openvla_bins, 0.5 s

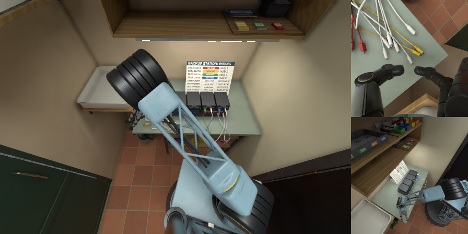R -231 -11 980, -4 56 83, -78 50 -37, 23, tips 0 -24 158, 30 125 157, 0 21 160, -30 124 157. Base. Camera 898, 0 -55 -83

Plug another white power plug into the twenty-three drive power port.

126 139 145 128 130 124 39 128 128 128 128 128 128 128 128 128 128 128 128 128 128 128
